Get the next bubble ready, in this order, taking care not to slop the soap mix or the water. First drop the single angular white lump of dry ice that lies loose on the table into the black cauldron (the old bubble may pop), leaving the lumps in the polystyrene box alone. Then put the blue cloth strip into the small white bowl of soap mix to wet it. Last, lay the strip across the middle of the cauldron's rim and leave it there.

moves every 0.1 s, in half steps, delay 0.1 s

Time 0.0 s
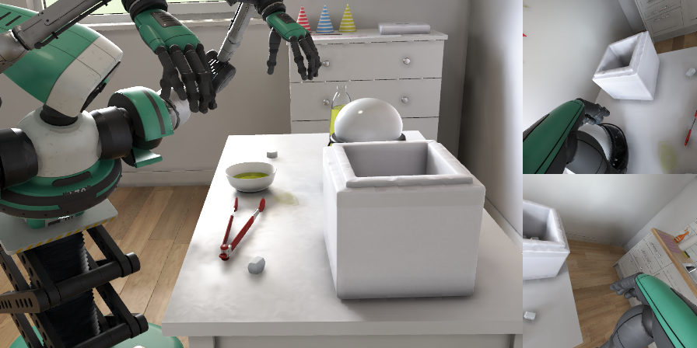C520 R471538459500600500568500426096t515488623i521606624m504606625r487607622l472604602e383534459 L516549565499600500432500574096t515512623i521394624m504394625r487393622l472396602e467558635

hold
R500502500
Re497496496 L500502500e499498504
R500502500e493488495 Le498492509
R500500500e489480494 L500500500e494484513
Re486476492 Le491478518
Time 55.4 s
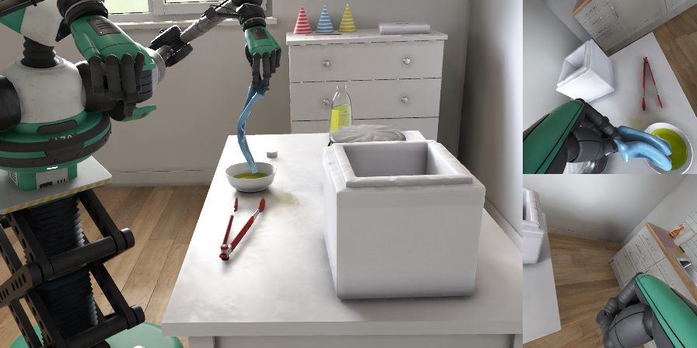C520 R452539442500600500567500426000t530551586i518541622m506543578r490540571l477539563e356521447 L498559585501600507468493594000t514457625i526451625m504449627r490456556l478458550e435542656

R517510530502492498500t495494496i497510503 L528498500
R529520552503486495500t495493496 L538500498
R540528571505482493500i496512504 L542502499
R546532582507478491500t495492495 L536512498
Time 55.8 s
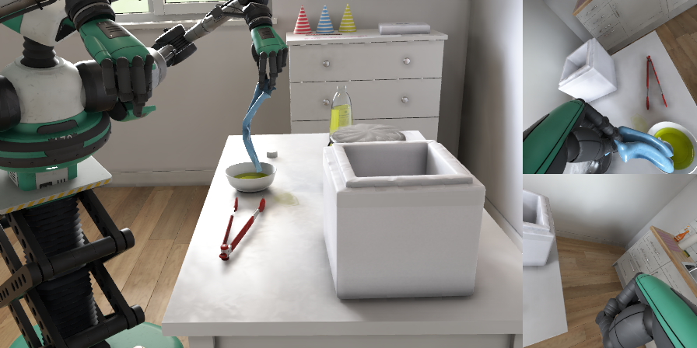C520 R455541448502600501571499430000t530549586i519540621m506544574r490540567l478539560e358522447 L503559584501600507468493594000t514457625i526451625m504449627r490456556l478458550e440541655

R548532587508476489500t496493496 L524526498
R549534591508476489500t498496497i497505501 L506538499498500500500
R549534589506476489500t499498498i498501500 L491546497496500503500
R549534591506476489500t498500498 L481552495494500503500
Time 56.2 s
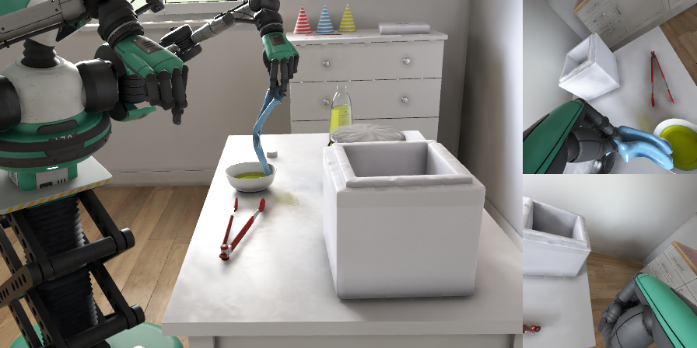C520 R465547463508599506581498441000t526542582i517550625m506544574r490540567l478539560e365525447 L509563584500600507468493594000t514457625i526451625m504449627r490456556l478458550e442541654

R545534592508476489500i499501500 L477558494493500505500
R540534595508474489500t498501499i499501500 L475560494491500508500
R536534596508474489500t498501499i499501500 L477562496489500508500
R530536597508474489500t498501499e532518513 L481562497489500508500
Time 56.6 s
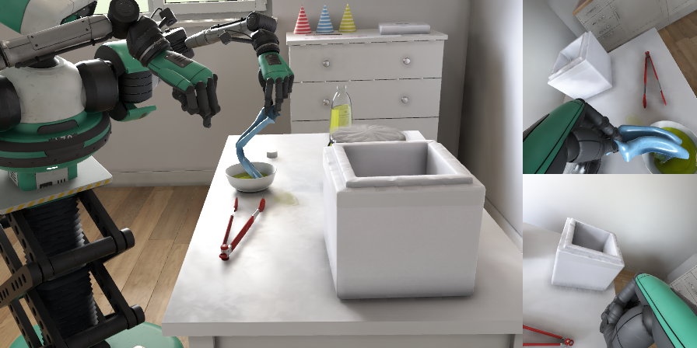C520 R476555486514598514591493458000t524542581i517547624m506544574r490540567l478539560e373530450 L504576582496600502468497595000t514457625i526451625m504449627r490456556l478458550e436543656

R522536598508476489500t498501499i499502501 L486564498489500508500
R514536601508476489500t499501499 L490566500489500508500
R510536602508474489500 L492566499489500508500
R504536603506474489500t499501500 L494566501489500508500
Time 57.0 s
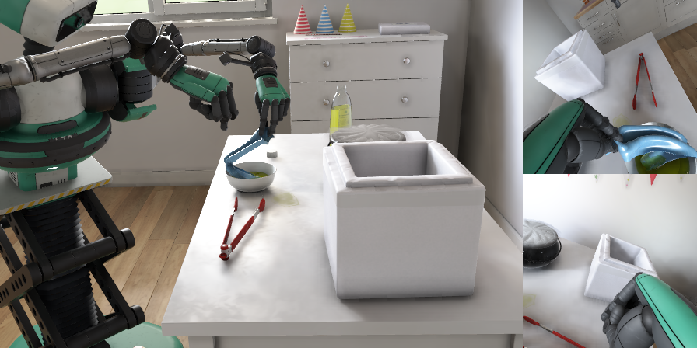C520 R481563507518596522596487475000t522543581i517548624m506544574r490540567l478539560e380534453 L501590582490599494468503595000t514457625i526451625m504449627r490456556l478458550e433546657

R498536602506474489500 L496566503489500508500
R490536601508476489500 L496560503493500507500
R486534600509476491500i500499500 L496550503495500505500
R482534600509476491500 L496542501
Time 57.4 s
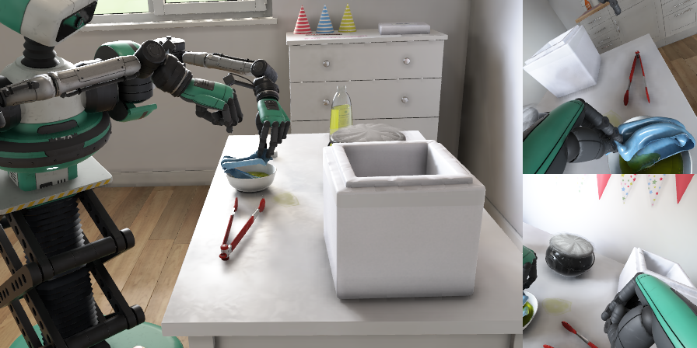C520 R482570526521593529598481491000t521544581i517548625m506544574r490540567l478539560e387540456 L500602582485598487468507594000t514457625i526451625m504449627r490456556l478458550e433548657

R480534600507476491500 L496538501498500500500
R478534601506476489500 L496536501
R478534601508476489500 L496532501
R479532595509476491500 L496520501
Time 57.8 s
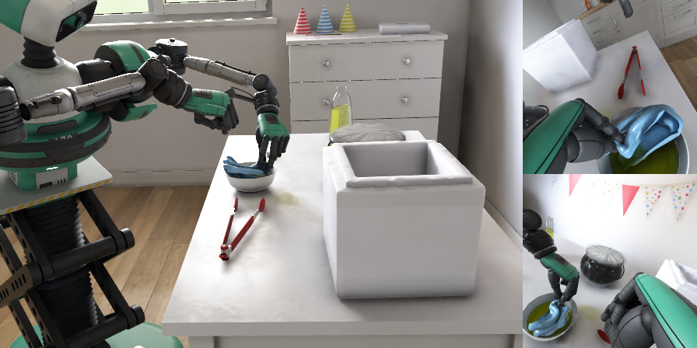C520 R478578550521590538596474509000t521544581i517547624m506544574r490540567l478539560e393546461 L499612582483597485468509594000t514457625i526451625m504449627r490456556l478458550e434550657

R481528586507478491500
R484522567505484493500 L500500500
R489516546503490495500
R494508523502494498500
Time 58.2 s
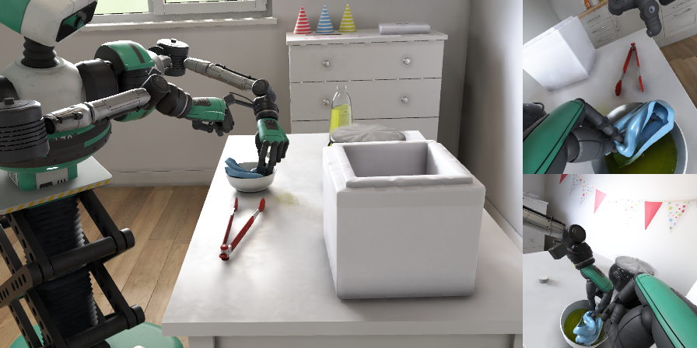C520 R474584569520587546592467522000t521544581i517547624m506544574r490540567l478539560e399553468 L498615582483597485468509594000t514457625i526451625m504449627r490456556l478458550e434550657

hold
hold
R500498500
hold
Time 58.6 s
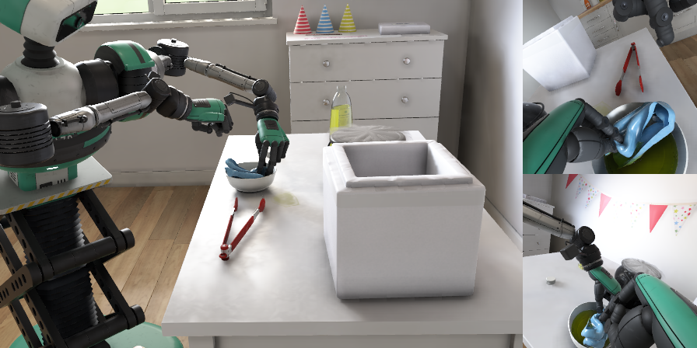C520 R473585572520586547591466524000t521544581i517547624m506544574r490540567l478539560e399554469 L498615582483597485468509594000t514457625i526451625m504449627r490456556l478458550e434550657

hold
hold
hold
hold
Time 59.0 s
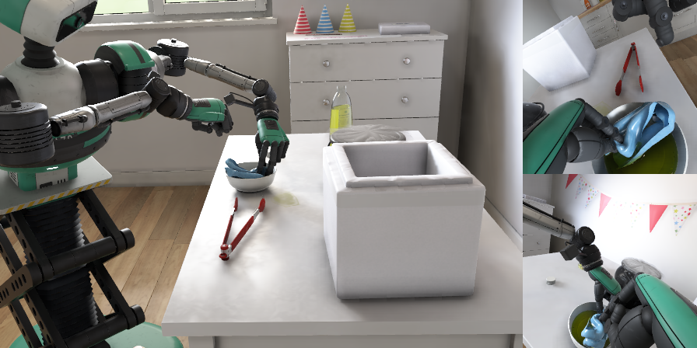C520 R473585572520586547591466524000t521544581i517547624m506544574r490540567l478539560e400554469 L498615582483597485468509594000t514457625i526451625m504449627r490456556l478458550e434550657

hold
hold
hold
hold
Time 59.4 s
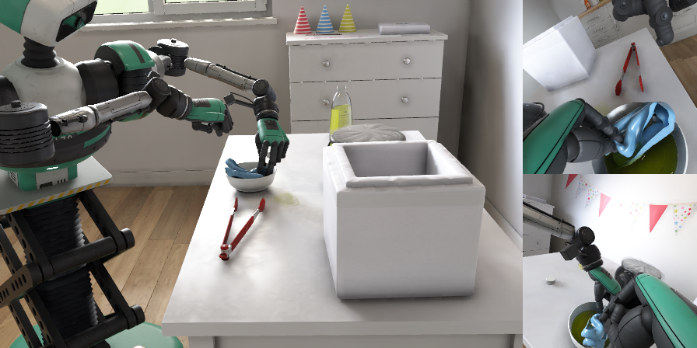C520 R473585572520586547591466524000t521544581i517547624m506544574r490540567l478539560e400554469 L498615582483597485468509594000t514457625i526451625m504449627r490456556l478458550e434550657

hold
hold
hold
hold
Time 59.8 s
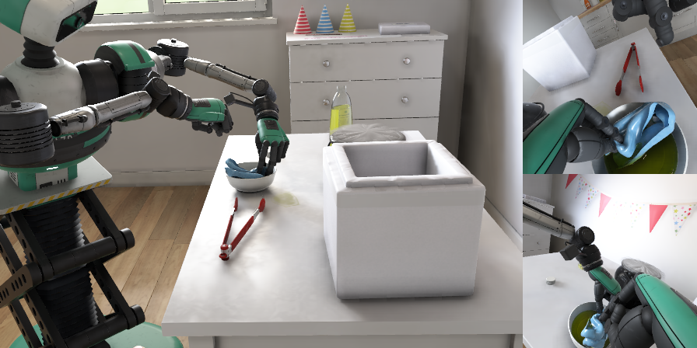C520 R473585572520586547591466524000t521544581i517547624m506544574r490540567l478539560e400554469 L498615582483597485468509594000t514457625i526451625m504449627r490456556l478458550e434550657

hold
hold
hold
hold
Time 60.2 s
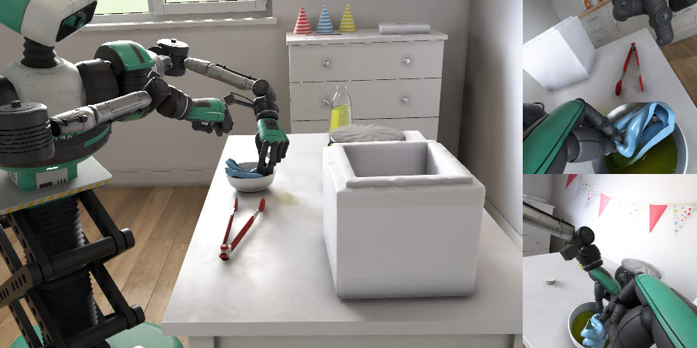C520 R473585572520586547591466524000t521544581i517547624m506544574r490540567l478539560e400554469 L498615582483597485468509594000t514457625i526451625m504449627r490456556l478458550e434550657

hold
hold
hold
hold
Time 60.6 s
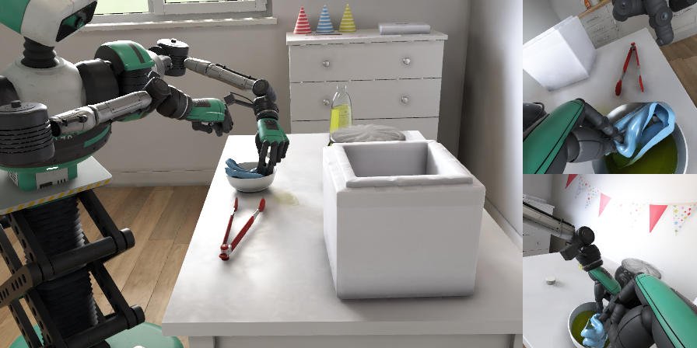C520 R473585572520586547591466524000t521544581i517547624m506544574r490540567l478539560e400554469 L498615582483597485468509594000t514457625i526451625m504449627r490456556l478458550e434550657

hold
hold
hold
hold
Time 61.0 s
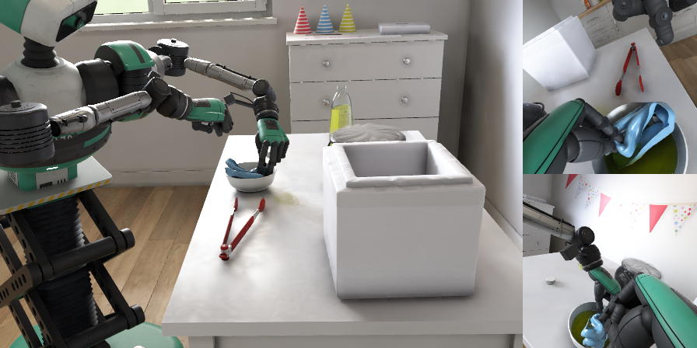C520 R473585572520586547591466524000t521544581i517547624m506544574r490540567l478539560e400554469 L498615582483597485468509594000t514457625i526451625m504449627r490456556l478458550e434550657

hold
R509514503
R517528507 L500502500
R526542510
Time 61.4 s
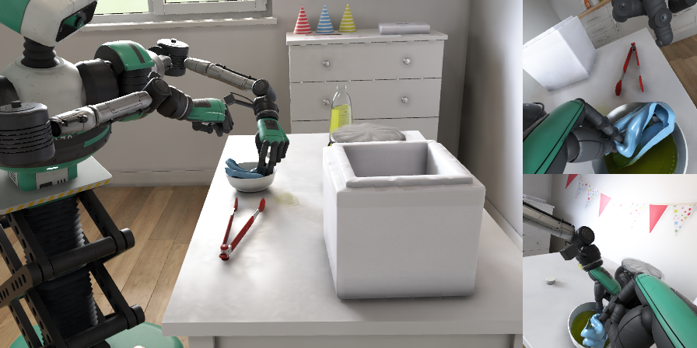C520 R474586572520586547591466524000t521544581i517547624m506544574r490540567l478539560e400554469 L498615582483597485468509594000t514457625i526451625m504449627r490456556l478458550e434550657

R530550513e512544524 L498502500
R530556513e508568527
R529554514e503576530 L498502500
R524546510e500560524 Le500508500
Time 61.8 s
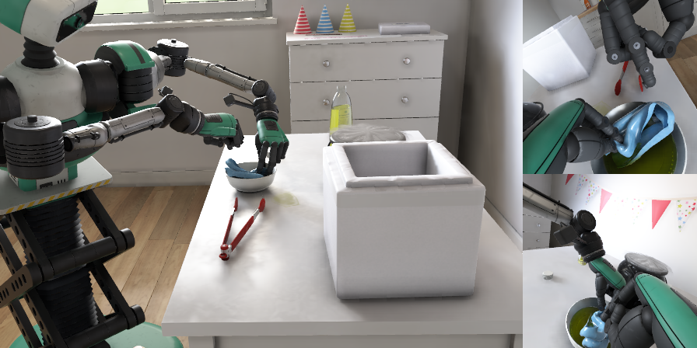C520 R480596574519586547591466524000t521544581i517547624m506544574r490540567l478539560e402563474 L498616582483597485468509594000t514457625i526451625m504449627r490456556l478458550e434550657

R515540508e497548521 L500502500
R511540504e492548515
R509536503 L498502500
R505532503
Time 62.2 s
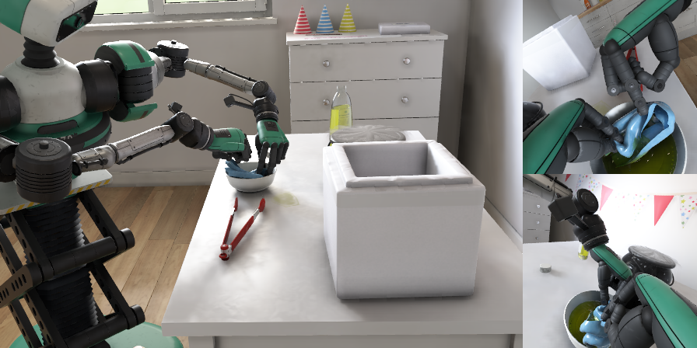C520 R484605576519586547591467524000t521544581i517547624m506544574r490540567l478539560e402575479 L498616582483597485467509594000t514457625i526451625m504449627r490456556l478458550e434551657

R500528502500500498500e491530508 L498502500
R498526500e487536508
R500524498e489534508 L500502500
R500522500e491528508 L500502500
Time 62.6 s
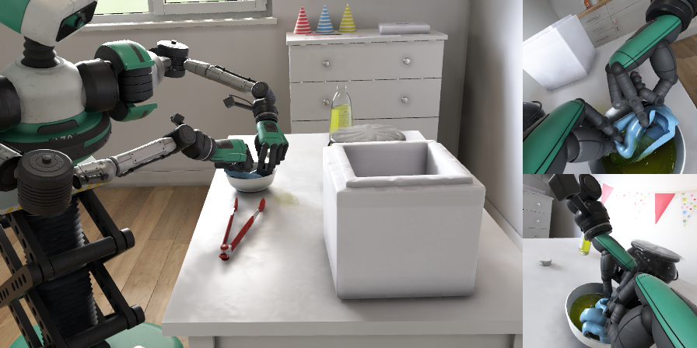C520 R485612576520586547591466524000t521544581i517547624m506544574r490540567l478539560e400581481 L498617582483597485468509594000t513457625i526451625m504449627r490456556l478458550e434551657

R500522500e491526508
R500512500
hold
R500504500
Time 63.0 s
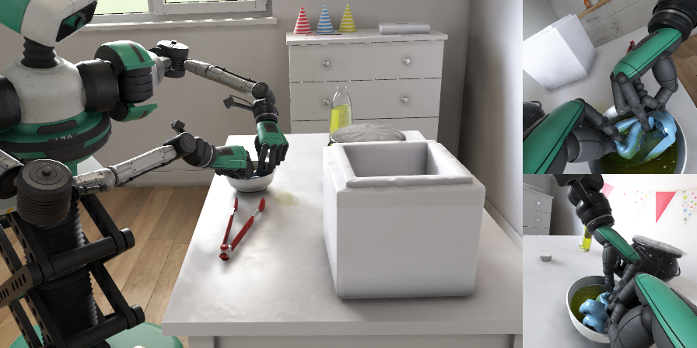C520 R485616576520586547591466524000t521544580i517547624m506544574r490540567l478539560e399586483 L498617582483597485468509594000t513457625i526451625m504449627r490456556l478458550e434551657

hold
hold
hold
hold
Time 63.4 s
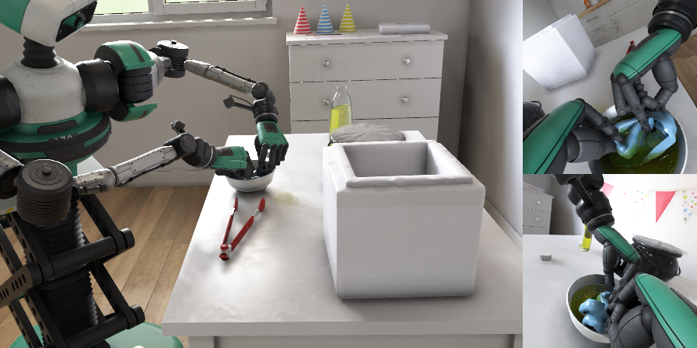C520 R485616576520586547591466524000t521544580i517547624m506544574r490540567l478539560e399586483 L498617582483597485468509594000t513457625i526451625m504449627r490456556l478458550e434551657

hold
hold
hold
hold
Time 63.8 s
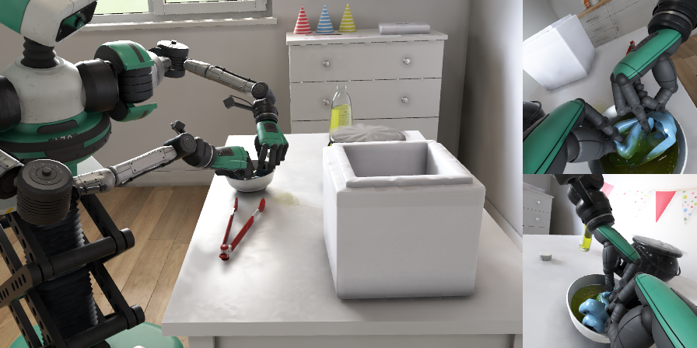C520 R485616576520586547591466524000t521544580i517547624m506544574r490540567l478539560e399586483 L498617582483597485468509594000t513457625i526451625m504449627r490456556l478458550e434551657

hold
hold
hold
Rt500499501
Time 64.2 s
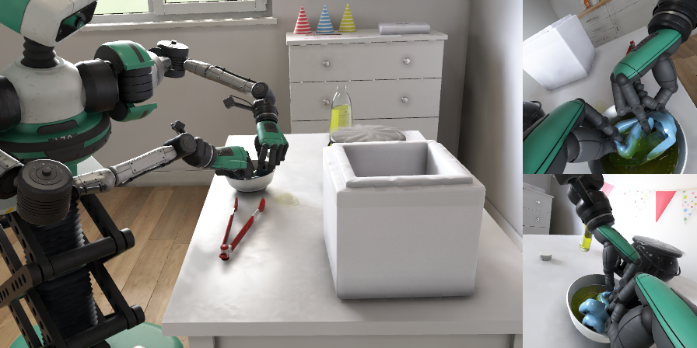C520 R485616576520586547591466524000t521544580i517547624m506544574r490540567l478539560e399586483 L498617582483597485468509594000t513457625i526451625m504449627r490456556l478458550e434551657

hold
hold
hold
hold
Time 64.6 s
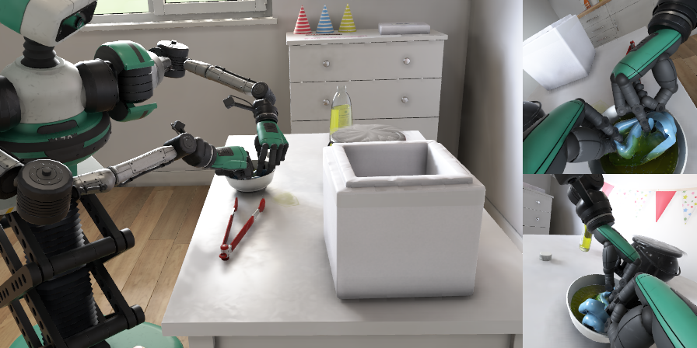C520 R485616576520586547591466524000t521544580i517547624m506544574r490540567l478539560e399586483 L498617582483597485468509594000t513457625i526451625m504449627r490456556l478458550e434551657

hold
R498484498
R495464495 L500498500
R492444491
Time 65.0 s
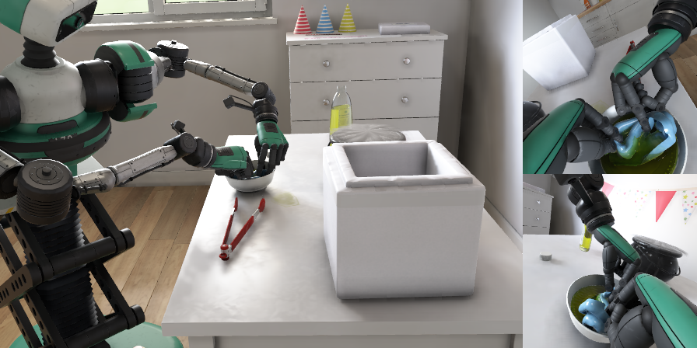C520 R485616576520586547591466524000t521544580i517547624m506544574r490540567l478539560e399585482 L498617582483597485468509594000t513457625i526451625m504449627r490456556l478458550e434551657

R488434488 L498494498
R484430478500502500500t500501499 L498480500
R481432469498502500500e500446460 L500466500
R476430453496504503500e495420444 L500456500
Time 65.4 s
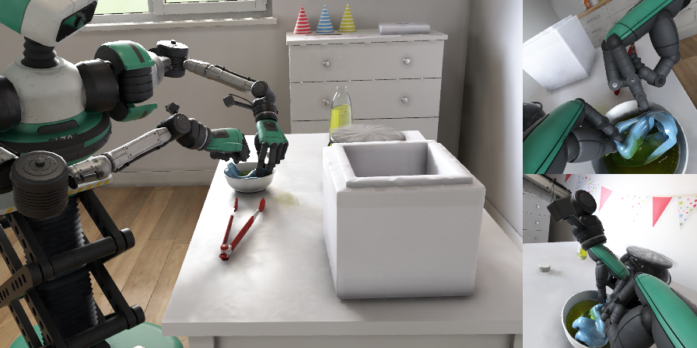C520 R483604574520586547591466524000t521543581i517547624m506544574r490540567l478539560e399580478 L498616582483597485468509594000t513457625i526451625m504449627r490456556l478458550e433551657

R470426440496506503500e485396433 L498450498
R469424430496506503500e473398433 L498446500
R468426426494506503500e462418439 L498444500
R471432422494506503500 L500444500502498500500
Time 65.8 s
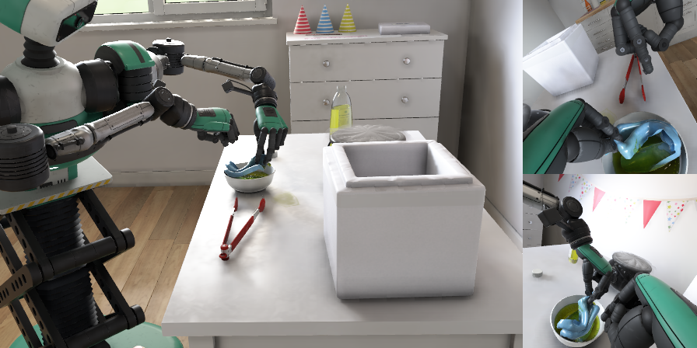C520 R477587562522587544592467521000t521544580i517547624m506544574r490540567l478539560e396561465 L498605582484598485468509594000t513457625i526451625m504449627r490456556l478458550e431550657

R474438415494508503500 L500440500504498497500
R479444408494508503500 L498432502503498495500
R482448404492508503500 L498424502505498495500
R484456401492508503500 L498420502505496495500
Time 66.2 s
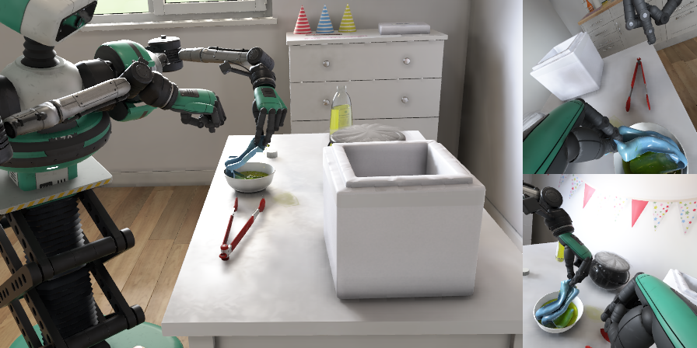C520 R471574544523589539594469517000t521544580i517547624m506544574r490540567l478539560e386551454 L498592582486598487467508594000t513457625i526451625m504449627r490456556l478458550e429547658

R488460401492510501500 L500420502505496495500
R492464398492510501500 L500420502505496495500t504474490i494511495m501515492
R494468398492510503500 L500420502507496493500t504470487i493513494m500517490
R494468398492510503500 L498420502507496493500t505467484i493515493m500518489
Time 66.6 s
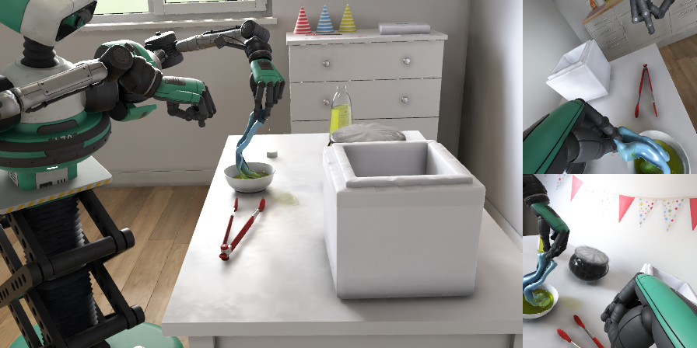C520 R468565523524592532595471512000t521544580i517547624m506544574r490540567l478539560e373546446 L498575583490599491464505593000t513457625i526451625m504449627r490456556l478458550e429544657

R492468398492510503500 L498420502505496495500t506463482i493518492m499520488
R493470404492510503500 L498420502505496495500t506460478i491518491m497522486
R494474414492508501500 L498420502505496495500t506456475i491520489m497524484
R497480434494506501500 L500422502505496495500
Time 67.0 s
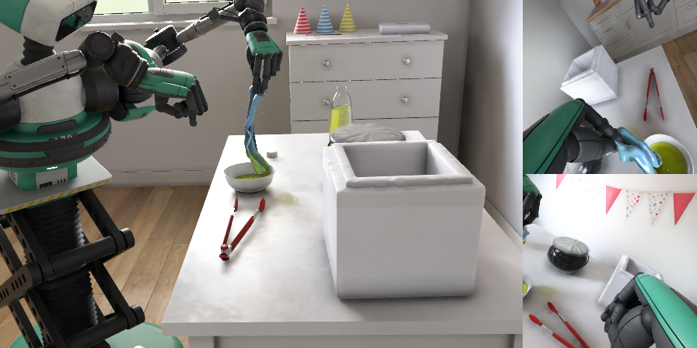C520 R467560503524593526596473507000t521544580i517547624m506544574r490540567l478539560e363543442 L498561583494600495462503592000t514457625i525451625m506449627r490456556l478458550e432541656

R497486454496504501500 L500426502505496495500
R498492478 L500440502505498495500i491521489
L498456502503498495500
R500500500 L500478502
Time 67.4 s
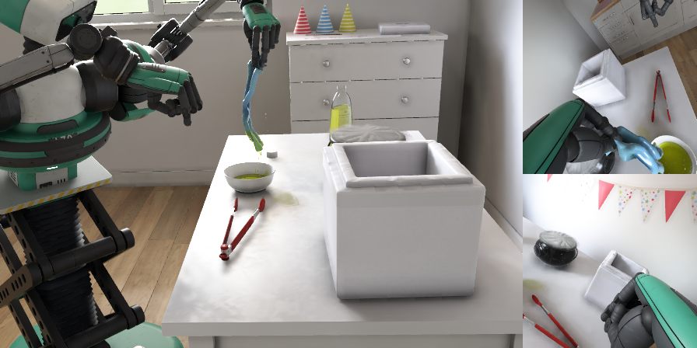C520 R466556491525594522596474504000t521544580i517547624m506544574r490540567l478539560e359543440 L498545584498600499459500591000t514456625i525450625m506449627r490456556l478458550e436537655

L500492500
hold
hold
hold
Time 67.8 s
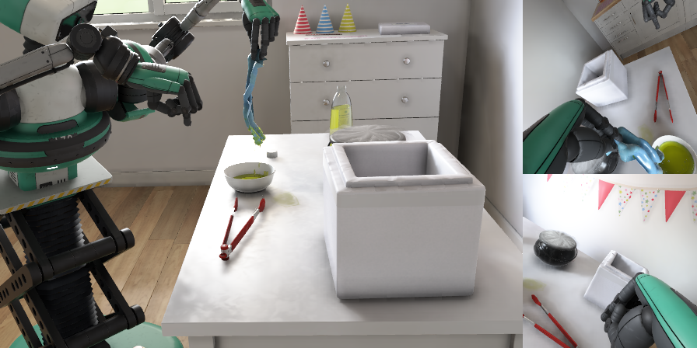C520 R466556490525594522596474504000t521544580i517547624m506544574r490540567l478539560e359543440 L498540584500600500459500591000t514456625i526451625m506449627r490456556l478458550e437536654

hold
hold
hold
hold
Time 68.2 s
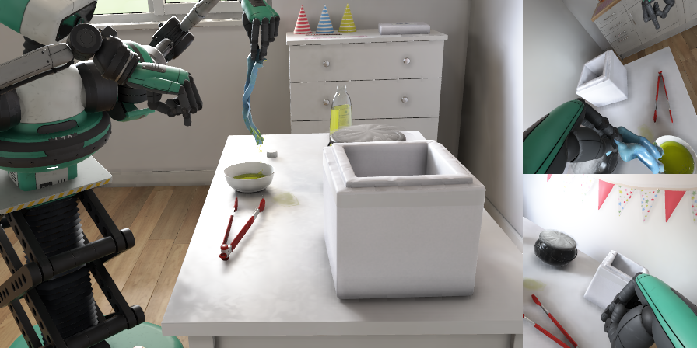C520 R466556490525594522596474504000t521544580i517547624m506544574r490540567l478539560e359543440 L498540584500600500459500591000t514456625i526451625m506449627r490456556l478458550e437536654

hold
hold
hold
hold
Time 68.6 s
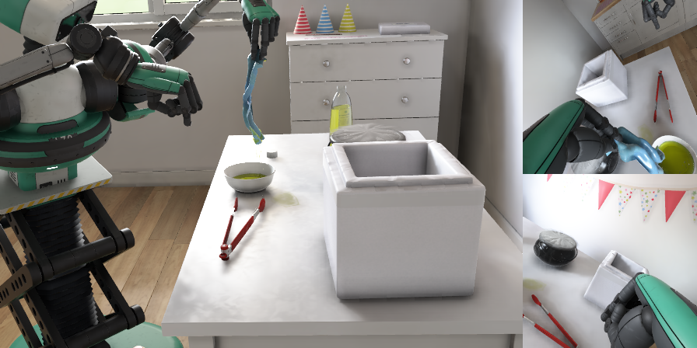C520 R466556490525594522596474504000t521544580i517547624m506544574r490540567l478539560e359543440 L498540584500600500459500591000t514456625i526451625m506449627r490456556l478458550e437536654

hold
hold
hold
hold
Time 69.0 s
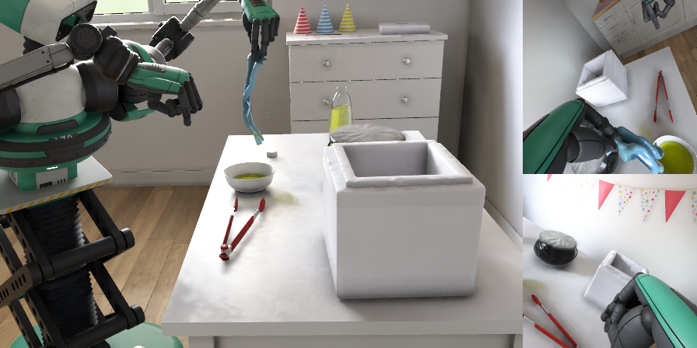C520 R466556490525594522596474504000t521544580i517547624m506544574r490540567l478539560e359543440 L498540584500600500459500591000t514456625i526451625m506449627r490456556l478458550e437536654

hold
hold
hold
hold
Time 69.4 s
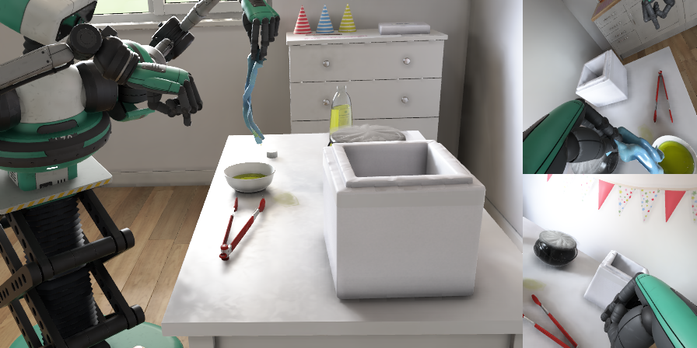C520 R466556490525594522596474504000t521544580i517547624m506544574r490540567l478539560e359543440 L498540584500600500459500591000t514456625i526451625m506449627r490456556l478458550e437536654

hold
hold
hold
hold
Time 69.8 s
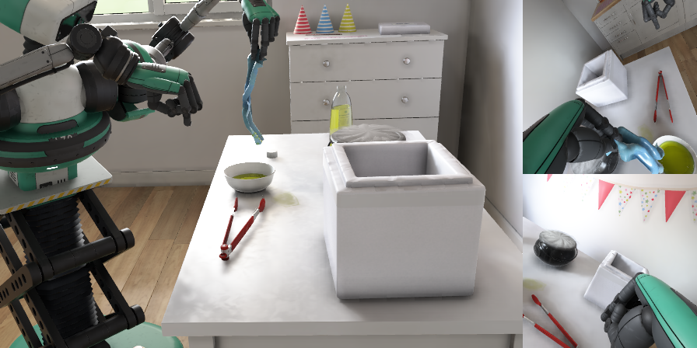C520 R466556490525594522596474504000t521544580i517547624m506544574r490540567l478539560e359543440 L498540584500600500459500591000t514456625i526451625m506449627r490456556l478458550e437536654

hold
hold
hold
hold
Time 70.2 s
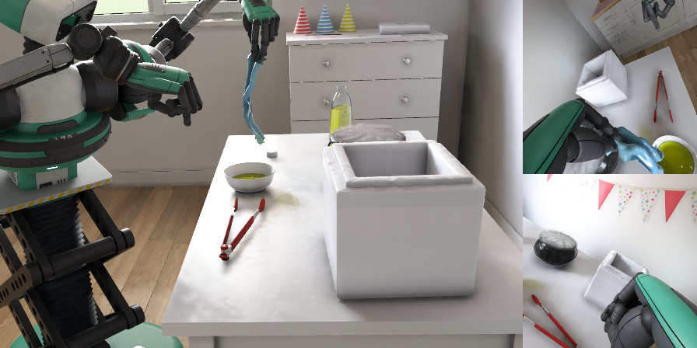C520 R466556490525594522596474504000t521544580i517547624m506544574r490540567l478539560e359543440 L498540584500600500459500591000t514456625i526451625m506449627r490456556l478458550e437536654

hold
hold
hold
hold
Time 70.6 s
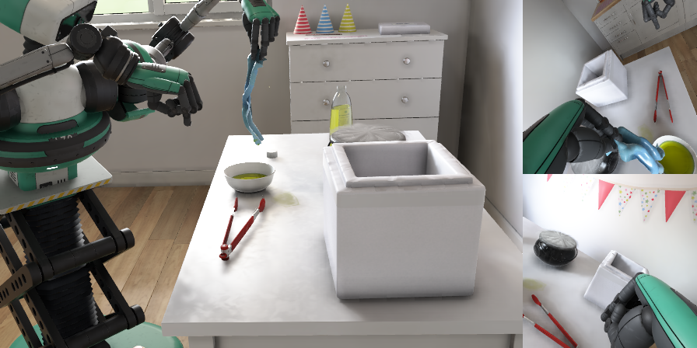C520 R466556490525594522596474504000t521544580i517547624m506544574r490540567l478539560e359543440 L498540584500600500459500591000t514456625i526451625m506449627r490456556l478458550e437536654

hold
hold
hold
hold
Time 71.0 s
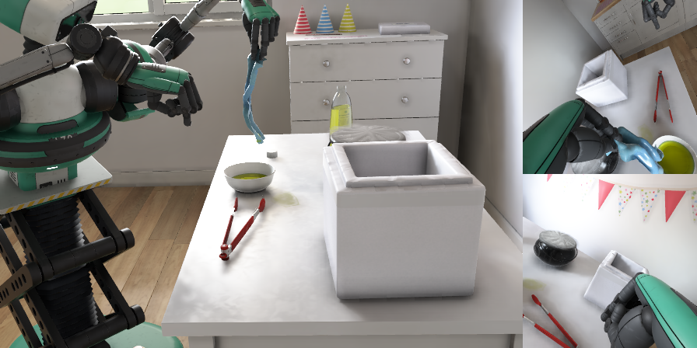C520 R466556490525594522596474504000t521544580i517547624m506544574r490540567l478539560e359543440 L498540584500600500459500591000t514456625i526451625m506449627r490456556l478458550e437536654

hold
hold
hold
hold
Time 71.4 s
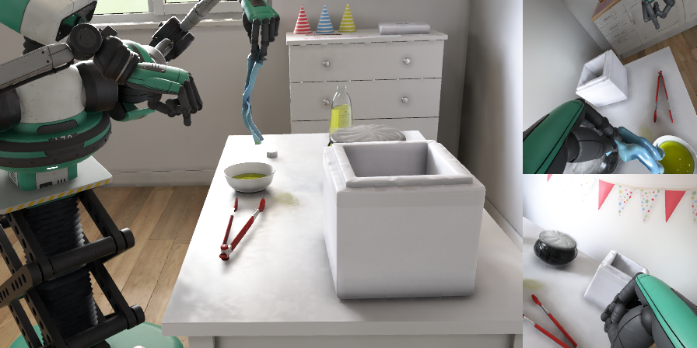C520 R466556490525594522596474504000t521544580i517547624m506544574r490540567l478539560e359543440 L498540584500600500459500591000t514456625i526451625m506449627r490456556l478458550e437536654

hold
hold
hold
hold
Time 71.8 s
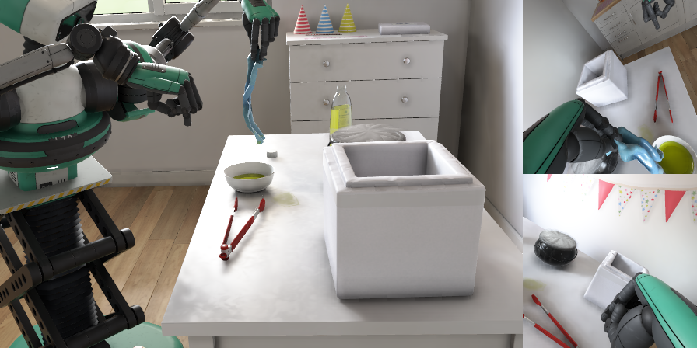C520 R466556490525594522596474504000t521544580i517547624m506544574r490540567l478539560e359543440 L498540584500600500459500591000t514456625i526451625m506449627r490456556l478458550e437536654

hold
hold
hold
hold
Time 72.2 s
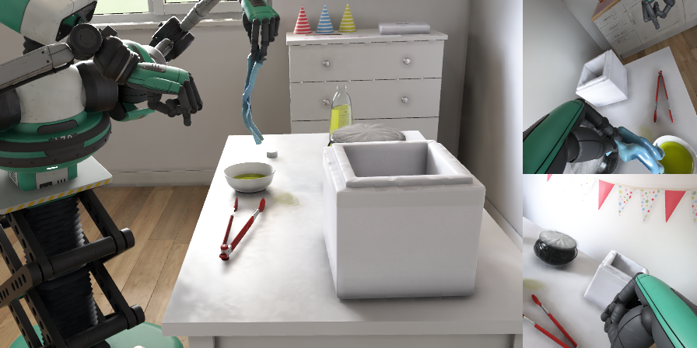C520 R466556490525594522596474504000t521544580i517547624m506544574r490540567l478539560e359543440 L498540584500600500459500591000t514456625i526451625m506449627r490456556l478458550e437536654

hold
hold
hold
hold
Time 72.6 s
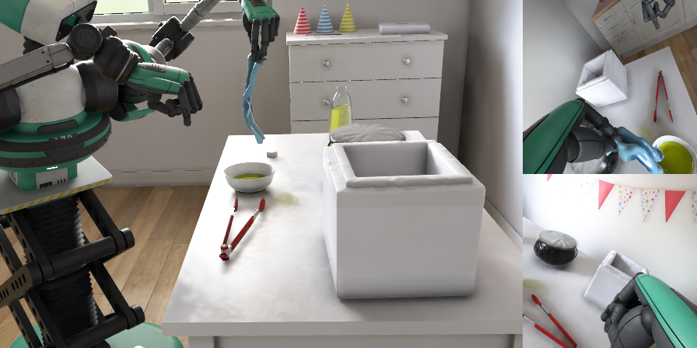C520 R466556490525594522596474504000t521544580i517547624m506544574r490540567l478539560e359543440 L498540584500600500459500591000t514456625i526451625m506449627r490456556l478458550e437536654

hold
hold
L511496492500494500500
L525492482500486500500
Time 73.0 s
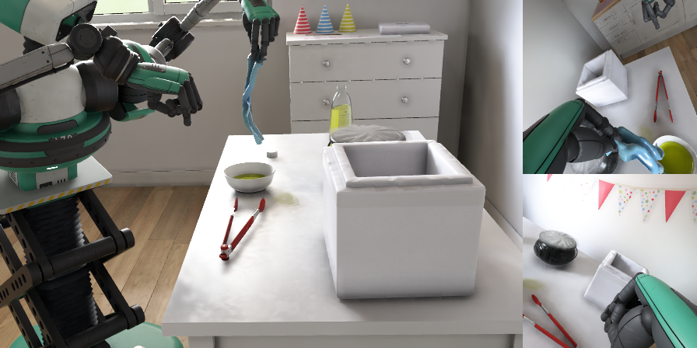C520 R466556490525594522596474504000t521544580i517547624m506544574r490540567l478539560e359543440 L498540584500600500459500591000t514456625i526451625m506449627r490456556l478458550e437536654

L541488467500478500500
L554486457500470500500t506459478i491520490m497522486
L563484449500466498500t505465483i493517492m498520488
L566482447500464498500t505462480i492519491m497521487
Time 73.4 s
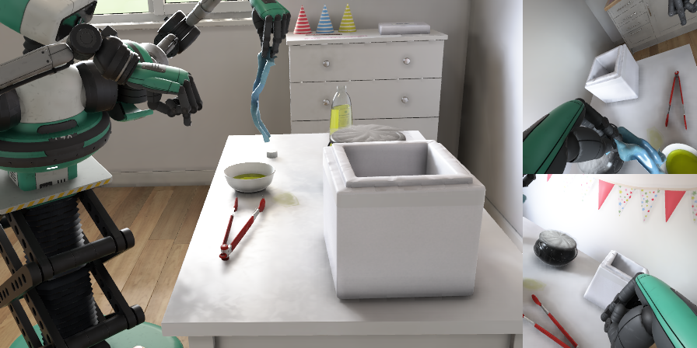C520 R466556490525594522596474504000t521544580i517547624m506544574r490540567l478539560e359543440 L506538578499600500445500584000t515456625i526450626m506449627r490456556l478458550e443531651

L566484445500462498500t506458477i491521490m497523485
L568486445500462498500t507457476i492522489m497524485
L568488445500462498500e534444446
L568492443499462496500t506456475
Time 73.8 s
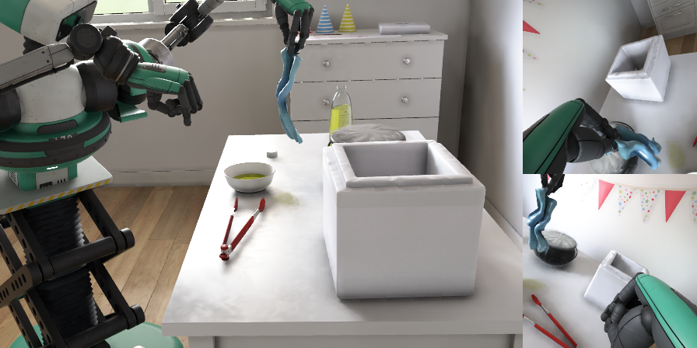C520 R466556490525594522596474504000t521544580i517547624m506544574r490540567l478539560e359543440 L520535567500600501425499566000t515457625i525450626m506449627r490456556l478458550e454522642

L566496443499462496500
L566500443499462496500
L562506447500464498500
L556514455500468498500
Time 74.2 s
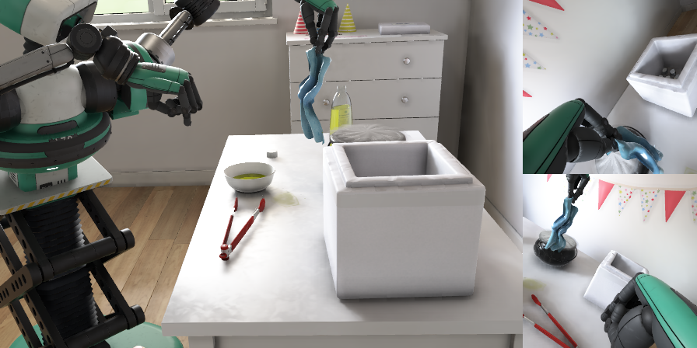C520 R466556490525594522596474504000t521544580i517547624m506544574r490540567l478539560e359543440 L534535555500600501410500544000t515457625i525450626m506449627r490456556l478458550e460509628

L542522471499478496500
L531530489499486496500
L521534505e505500495
L514532510t505463481i492519491m497520487
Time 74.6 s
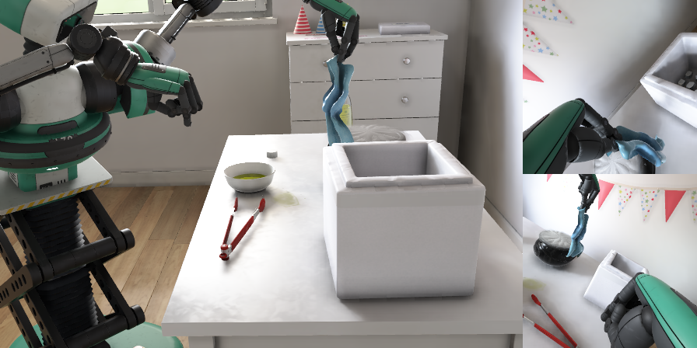C520 R466556490525594522596474504000t521544580i517547624m506544574r490540567l478539560e359543440 L544540548501600502404501528000t515456625i525450626m506450627r490456556l478458550e464504618

L505520507
Lt505460478i492520490m497521486
Lt505461480i491519491
Lt503468486i493516493m497517490r500500499
